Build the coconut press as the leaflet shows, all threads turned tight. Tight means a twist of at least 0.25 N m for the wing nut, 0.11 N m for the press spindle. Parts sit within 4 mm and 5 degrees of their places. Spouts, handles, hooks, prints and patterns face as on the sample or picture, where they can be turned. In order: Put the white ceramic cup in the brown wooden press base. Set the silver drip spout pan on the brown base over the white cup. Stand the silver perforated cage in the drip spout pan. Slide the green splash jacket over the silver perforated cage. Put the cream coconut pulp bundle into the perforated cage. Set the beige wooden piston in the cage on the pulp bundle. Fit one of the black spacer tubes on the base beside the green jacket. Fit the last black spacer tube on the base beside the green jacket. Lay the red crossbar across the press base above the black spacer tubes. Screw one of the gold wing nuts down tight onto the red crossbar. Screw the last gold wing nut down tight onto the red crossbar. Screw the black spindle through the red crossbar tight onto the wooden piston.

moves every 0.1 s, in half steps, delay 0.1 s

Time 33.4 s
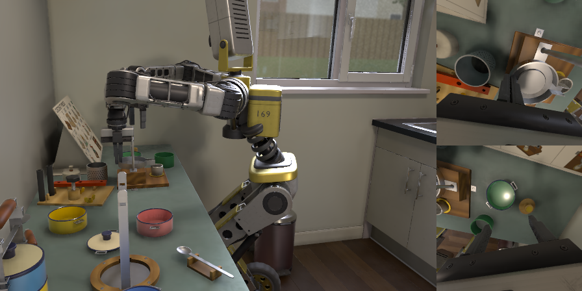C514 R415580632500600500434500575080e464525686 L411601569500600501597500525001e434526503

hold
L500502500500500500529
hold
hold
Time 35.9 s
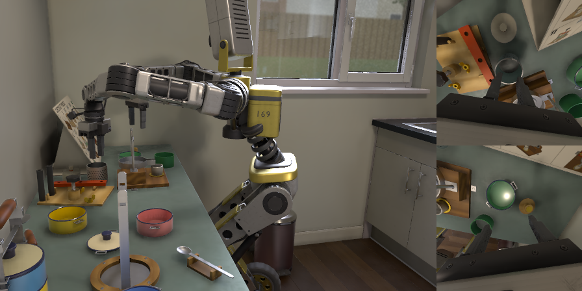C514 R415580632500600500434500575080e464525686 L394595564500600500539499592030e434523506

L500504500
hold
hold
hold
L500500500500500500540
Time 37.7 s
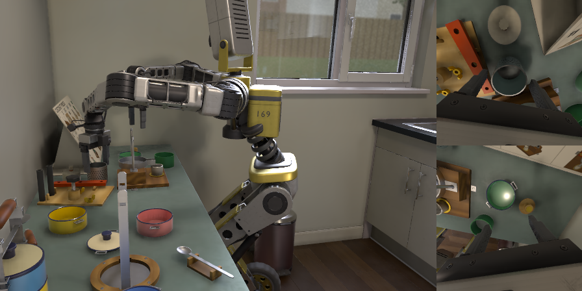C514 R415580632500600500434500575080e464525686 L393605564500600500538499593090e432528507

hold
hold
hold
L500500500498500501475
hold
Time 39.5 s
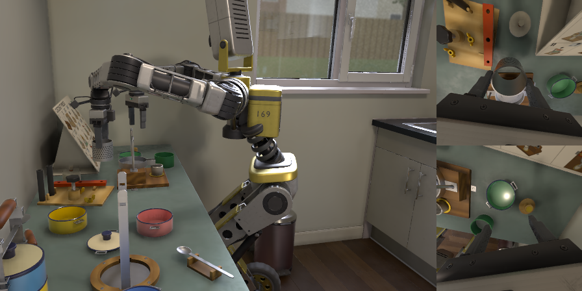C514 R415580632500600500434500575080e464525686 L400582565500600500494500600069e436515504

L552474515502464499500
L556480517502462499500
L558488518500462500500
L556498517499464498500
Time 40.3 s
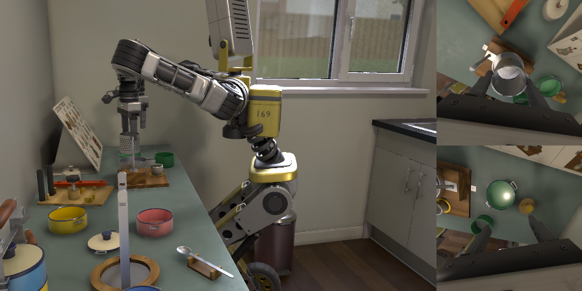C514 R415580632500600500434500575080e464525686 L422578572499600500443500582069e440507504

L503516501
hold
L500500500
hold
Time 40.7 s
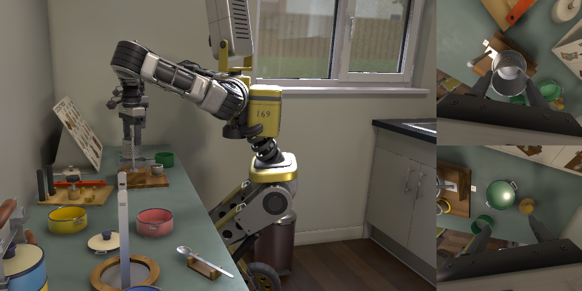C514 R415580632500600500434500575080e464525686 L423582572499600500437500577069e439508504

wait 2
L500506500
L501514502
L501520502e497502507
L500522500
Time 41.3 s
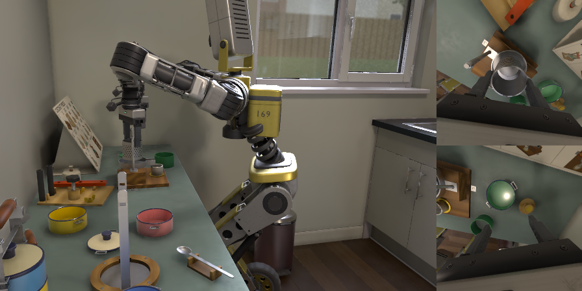C514 R415580632500600500434500575080e464525686 L423584572500600500437500577069e439509505

L500524500
L500524500
L500516500
L500508500
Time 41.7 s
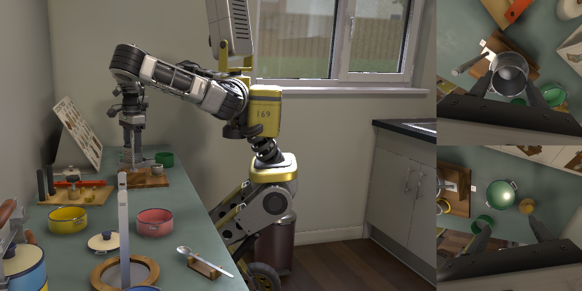C514 R415580632500600500434500575080e464525686 L423590572499600500437500577069e438510506

hold
hold
R500500500500500500521 L500502500499500498521
hold
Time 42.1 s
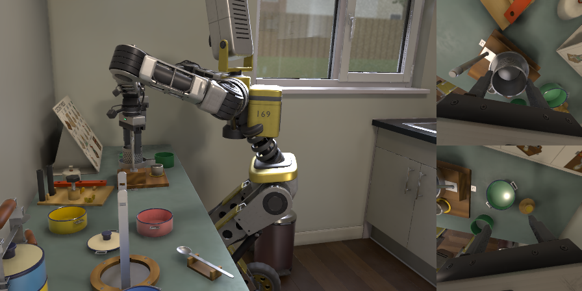C514 R415580632500600500434500575080e464525686 L423590572499600500437500577071e437511506

hold
hold
hold
hold
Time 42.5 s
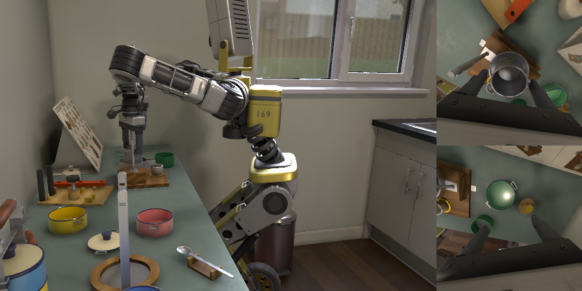C514 R415580632500600500434500575101e464525686 L423590572500600499437501577090e437511506

hold
hold
R505504497 L500492500
R518510491 L500478500
R539520483 L499458498501496502500
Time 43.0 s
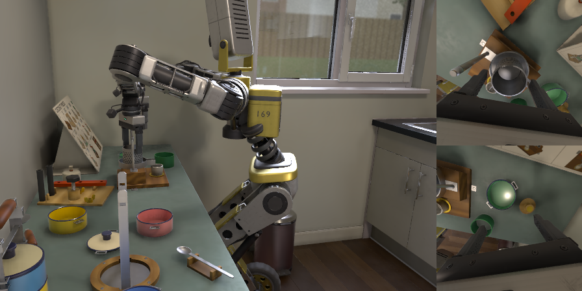C514 R416580632500600500434500575101e464525686 L423589572500600499437501577090e437510506

R562530471 L500436496500488500500
R580538462 L496426490500484500500
R588544459 L492430484500482500500
R584546461 L488440474500480500500
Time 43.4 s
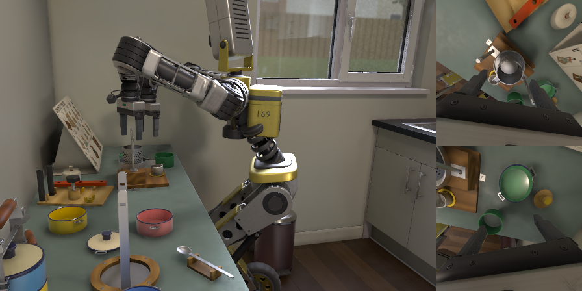C514 R431587625500600500434500575101e466527688 L423575571500600500430500571090e441505503

R575548465 L485452465500480500500
R557546474e491514494 L481462455500482500500
R531540485e492508491 L478472446500482500500
R511528495e496510493 L472482437500480500500
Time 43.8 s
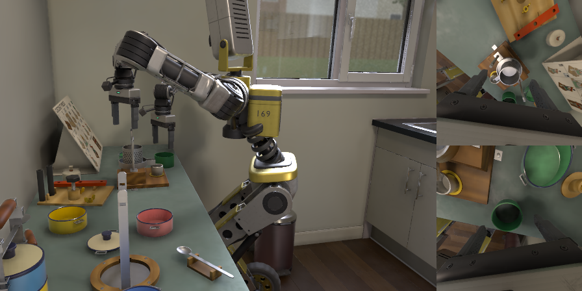C514 R445597618500600500434500575101e464531687 L419565562500600500420500561090e445502497

R502516499 L471494431500478500500e525508458
L468502423500476500500e524508456
L462508413500474500500
L459516405499472498500
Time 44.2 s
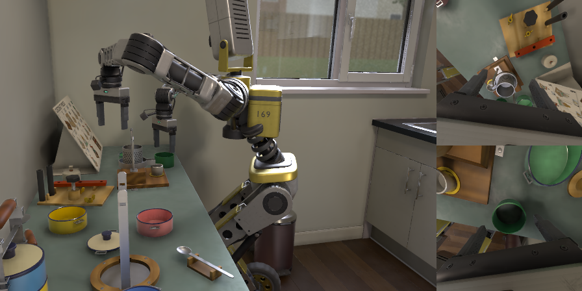C514 R445600618500600500434500575101e464532687 L412564546500600500411500546090e451504487

L458520403499470498500
L460524407498470501500
R500500500 L462528410498472501500
L467532421500474500500
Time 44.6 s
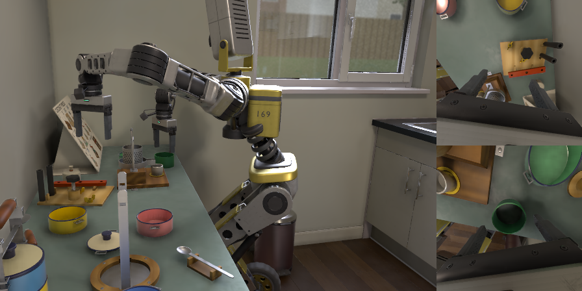C514 R445600618500600500434500575101e464532687 L403569526500600500403500525090e455510478

L474538441500478500500
L483540461498484501500e501526487
L491536482498490501500
L497528495
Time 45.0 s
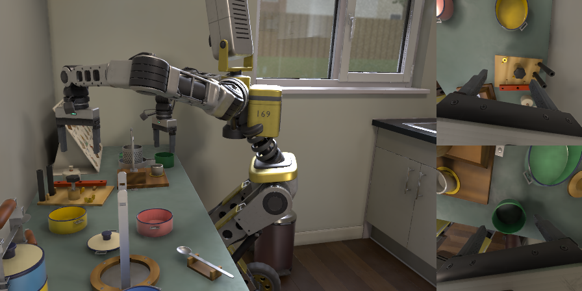C514 R445600618500600500434500575101e464532687 L398577514500600500401500510090e457516473

L500514500500498500500
L500506500
hold
hold
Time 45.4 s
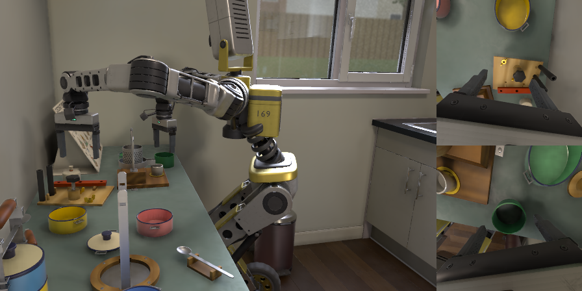C514 R445601618500600500434500575101e464532686 L398580514500600500400500509090e457518473

hold
R500514500
R500530500
R500536500
R500534500
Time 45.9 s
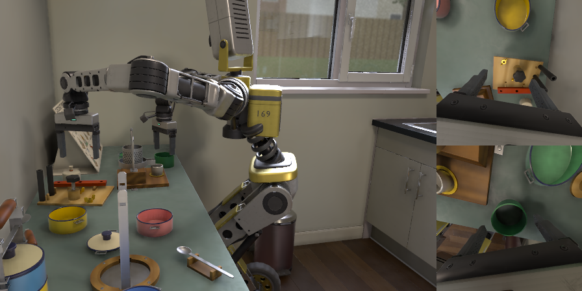C514 R445604618500600500434500575101e463534686 L398580514500600500400500509090e457518473

R500524500
R500510500
R500504500
hold
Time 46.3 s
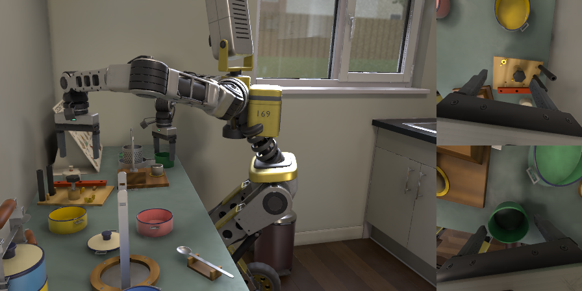C514 R445609618500600500434500575101e463536686 L398580514500600500400500509090e457518473

hold
hold
R500498500500502500477
hold
R500500500
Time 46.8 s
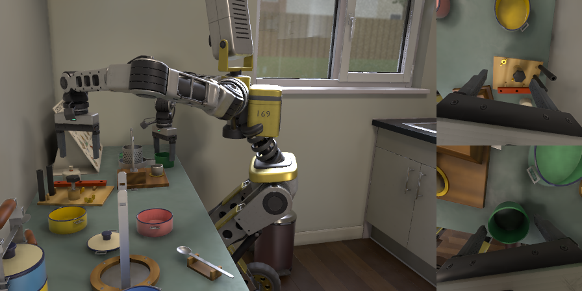C514 R445609618500600500434500575093e463537686 L398580514500600500400500509090e457518473

hold
R500492500
R500478500500498500500
R499452498500492500500
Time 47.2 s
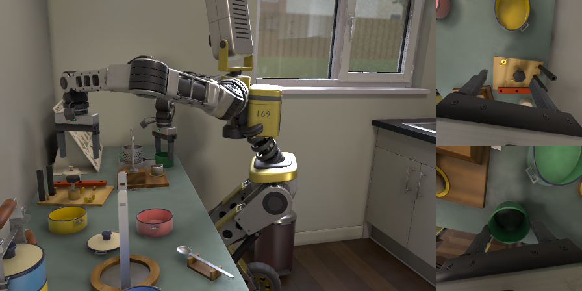C514 R445608618500600500434500575080e463536686 L398580514500600500400500509090e457518473

R497426495500484500500
R495412489500480500500
R493410481500478500500
R487410472500476500500
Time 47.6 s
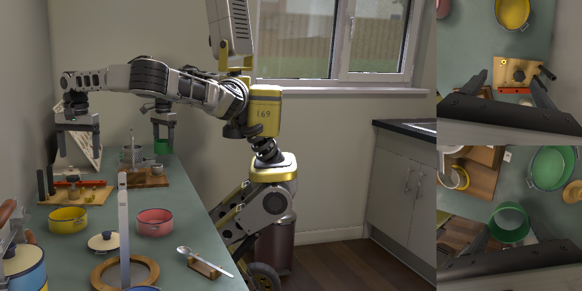C514 R445594617500600500427500569080e464529686 L398580514500600500400500509090e457518473

R481410462502476499500
R478416455502476499500
R477424448500476500500
R472430440500476500500
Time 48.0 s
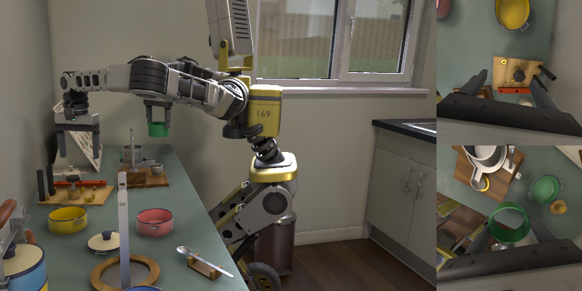C514 R441572608500600500415500552080e460520678 L398580514500600500400500509090e457518473

R465432430500474500500
R465438425500474500500e478466420
R465444425498476501500e483468421
R468456430499480503500
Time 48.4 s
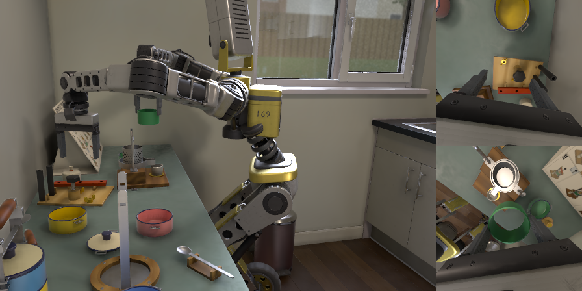C514 R433558592501600500406501535080e454513663 L398580514500600500400500509090e457518473

R471472438501482502500
R473490446500484500500
R477508453498486501500
R480528461498486501500
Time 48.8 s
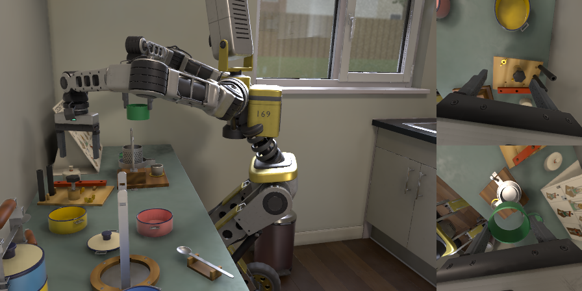C514 R427553580500600501403500523080e451510647 L398580514500600500400500509090e457518473

R484546467500486500500
R488560474500484500500
R492570484498482501500
R495568492498484501500
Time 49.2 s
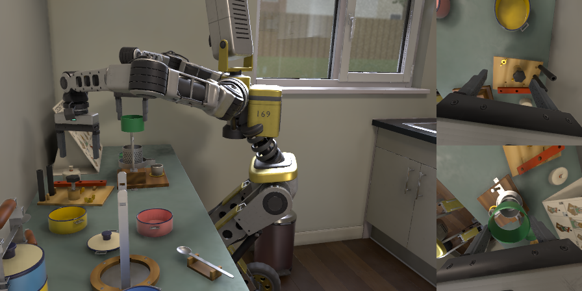C514 R424564573500600500400500510080e449515640 L398580514500600500400500509090e457518473

R498554497500488500500
R502534499500492500500
R500518500
hold
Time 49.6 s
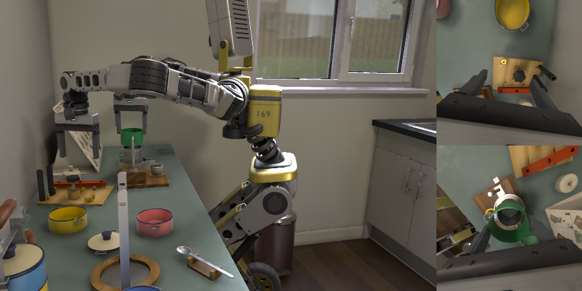C514 R423574572500600500400500502080e447521640 L398580514500600500400500509090e457518473

hold
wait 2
R501506502
R499514503
R498520501
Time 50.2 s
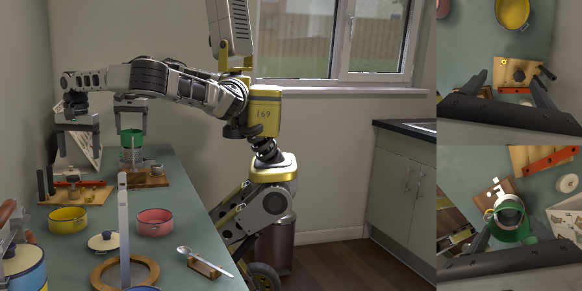C514 R423575572500600500400500502080e447522640 L398580514500600500400500509090e457518473

R500522500
R502534499
R500546500
R500554500
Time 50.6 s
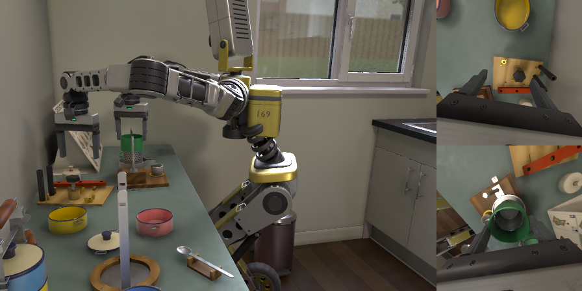C514 R423581572500600500400500502080e446525640 L398580514500600500400500509090e457518473

R500554500
R500542500
R500528500
R500516500
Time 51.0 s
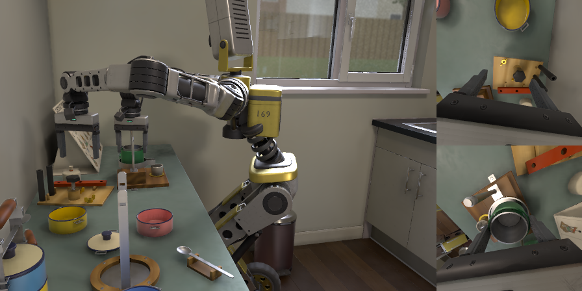C514 R423592572500600500400500502080e446530640 L398580514500600500400500509090e457518473

hold
R500502500
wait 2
R500502500500500500521 L500500500500500500460
L500500500500500500460
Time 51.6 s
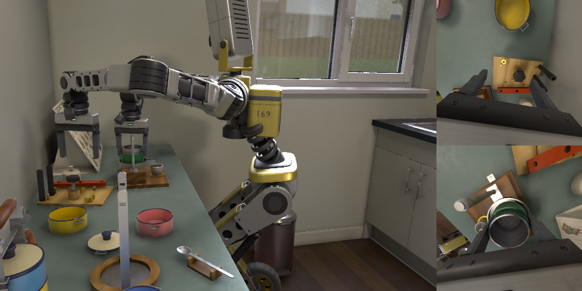C514 R423594572500600500400500502080e445531640 L398580514500600500400500509090e457518473

L500500500500500500461
hold
hold
hold
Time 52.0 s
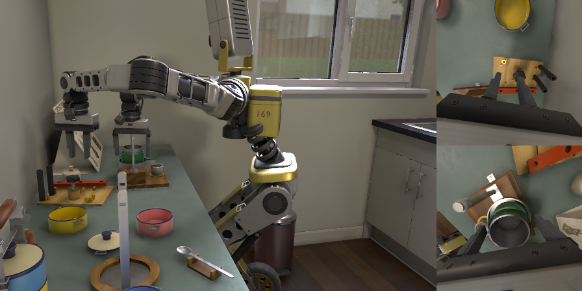C514 R423594572500600500400500502101e445532640 L398580514500600500400500509033e457518473

R500492500
R500480500
R499466503 L497502507
R498454508 L490504518500496500500
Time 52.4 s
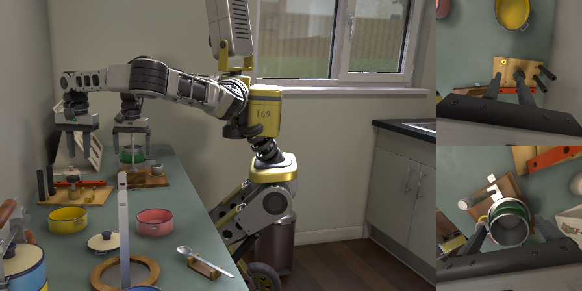C514 R423592572500600500400500502101e446530640 L398580514500600500400500509033e457518473

R496454519 L476508541500492500500
R494462535 L463512566500488500500
R489476554 L455516585500486500500
R484488572500502500500 L448518594500486500500
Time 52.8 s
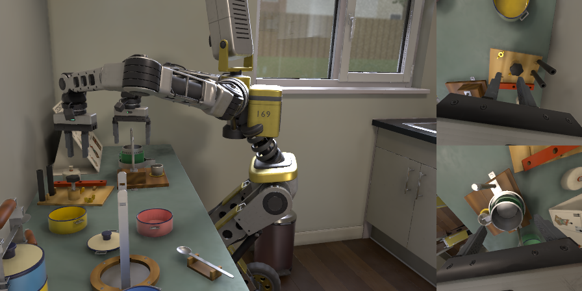C514 R422583576500600500400500502101e446526644 L393582522501600500400501503033e450517480

R481498586 L447520595500484500500
R480508595 L447520595501484502500
R479516598502502499500 L448522594501484502500
R479520601 L448526594499484503500
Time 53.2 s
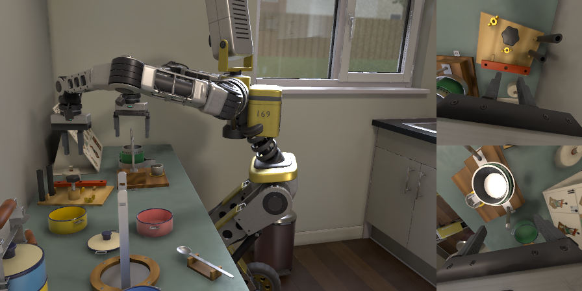C514 R419582592500600500400500503101e450526660 L383585541501600500400501493033e437518499

R479522601 L453530586499484503500
R479522601 L460534572500486500500
R477522599500502500500e533510560 L472536549500490500500
R477522599e534508554 L484536524501494502500
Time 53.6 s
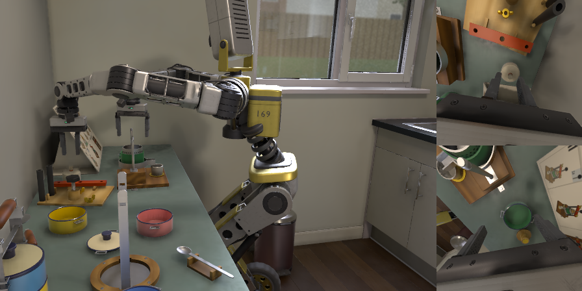C514 R414587617500600500400500504101e456529675 L372592562501600500402500480033e430526522

R479526598e533512548 L493528507
R480530593500502500500 L497516499
R483534582
R487538562 L500502500
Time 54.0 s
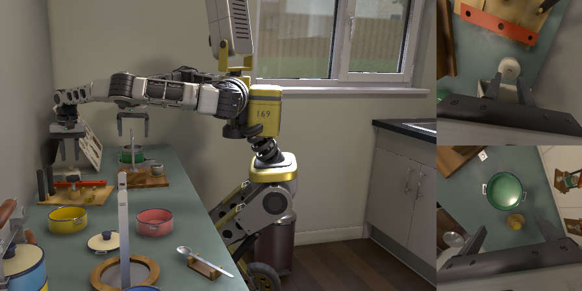C514 R410592638500600500400500505101e463532686 L370598565500600500403500477033e429530527

R491536541
R496532519
R497524507
R500514500
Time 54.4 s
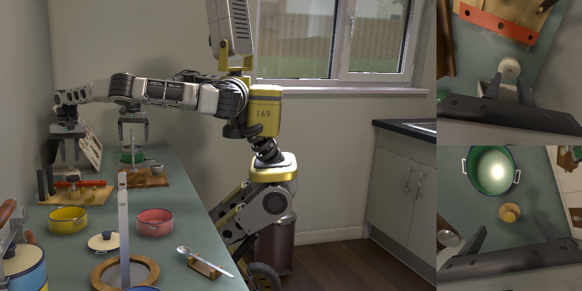C514 R408599648500600500400500505101e466536689 L370599565500600500403500477033e429530527

R502506499
hold
R500500500
hold
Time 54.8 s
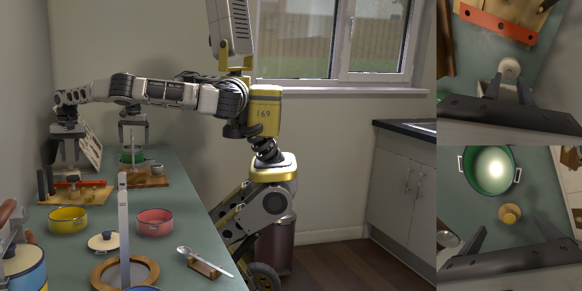C514 R408602648500600500400500505101e466537689 L370598565500600500403500477033e429530527

hold
L500514500
L500528500
L500536500
L500534500
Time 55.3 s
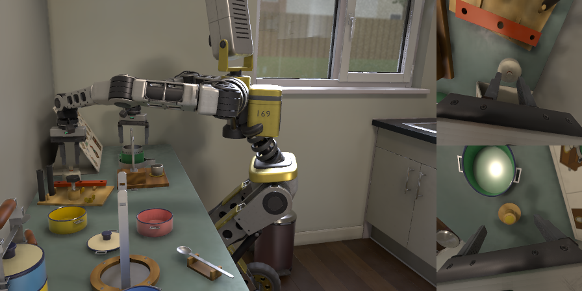C514 R408602648500600500400500505101e466537689 L370602565500600500403500477033e429532527

L500524500
L499510498
hold
L500502500
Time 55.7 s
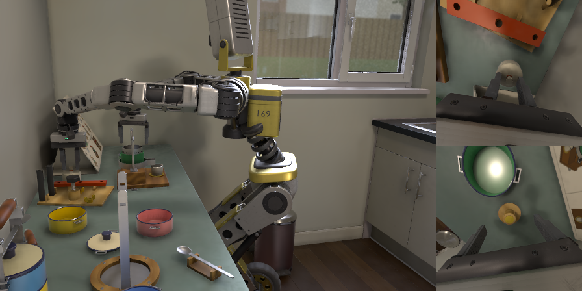C514 R408602648500600500400500505101e466536689 L370607565500600500403500477033e429535527

hold
hold
L500498500500500500497
hold
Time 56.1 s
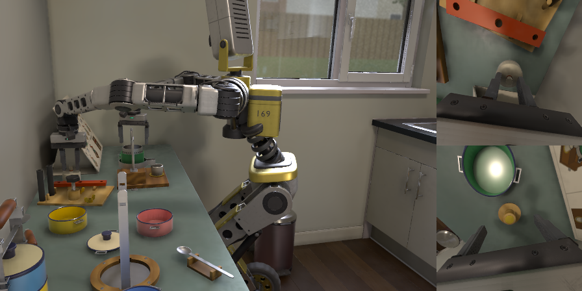C514 R408602648500600500400500505101e466536689 L370607565500600500403500477033e429535527

L500500500500500500497
hold
L500500500500500500497
hold
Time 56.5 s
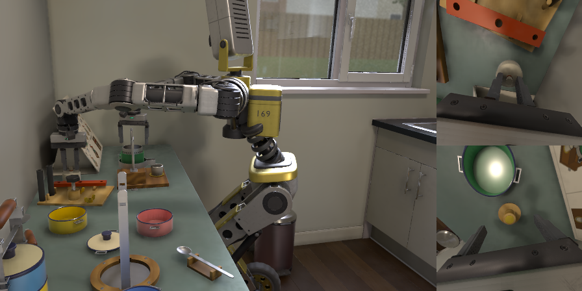C514 R408602648500600500400500505101e466536689 L370607565500600500403500477025e429535527

L500500500500500500497
hold
L500500500500500500497
hold
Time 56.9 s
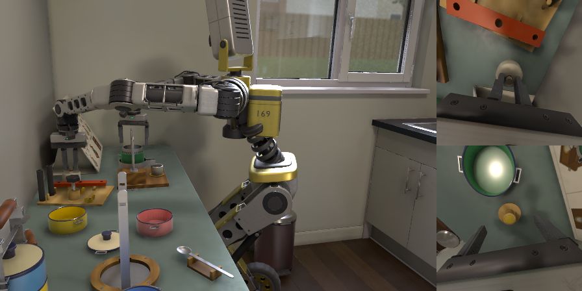C514 R408602648500600500400500505101e466537689 L370607565500600500403500477022e429535527

L500500500500500500497
hold
L500500500500500500497
hold
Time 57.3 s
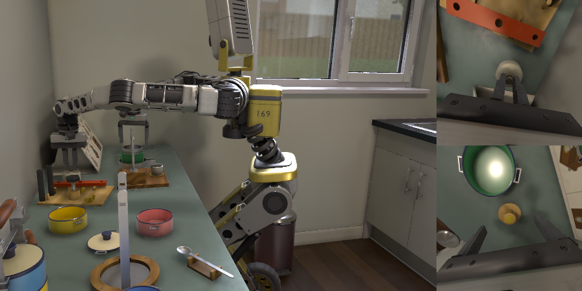C514 R408602648500600500400500505101e466537689 L370607565500600500403500477013e429535527

L500500500500500500497
hold
L500498500
L500486500
L500470500500502500500
R500500500 L504448500500508500500
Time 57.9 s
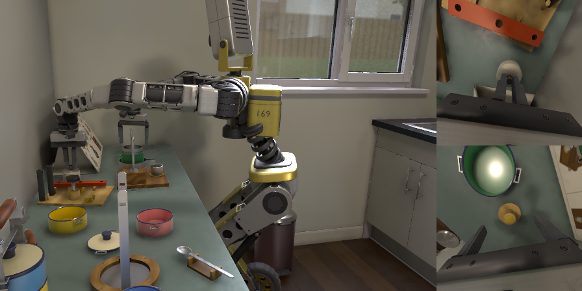C514 R408602648500600500400500505101e466537689 L370605565500600500403500477012e429534527

L508430502500516500500
L517420504500522500500
L528422503500522500500
L541428505500522500500
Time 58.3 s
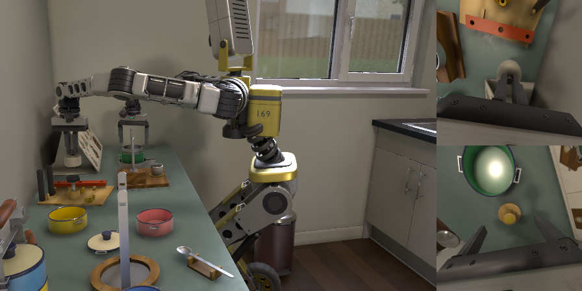C514 R408602648500600500400500505101e466537689 L372592566500600500401500488012e430526524

L549434507500522500500e517446468
L557444509499522498500
L565452509499522498500
L575458510500524500500
